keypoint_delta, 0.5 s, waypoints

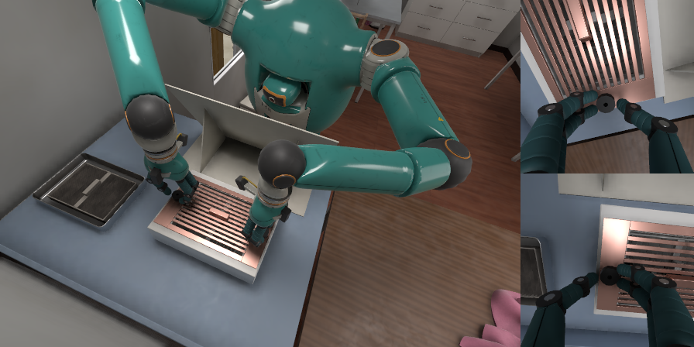R -155 509 318, -1 100 1, 97 1 -24, 26, tips 0 -22 145, 12 21 147, -12 21 147. L 58 509 234, -1 100 0, 65 0 76, 26, tips 0 22 146, 12 -21 147, -12 -21 146. Base. Camera 606, 8 79 61, 100 -10 0

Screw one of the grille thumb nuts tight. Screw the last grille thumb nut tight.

R501500498513501450491499550t500498500i500502500m500504499 L498500499449499515551501489t500503499i500498499m500496500 B499501500
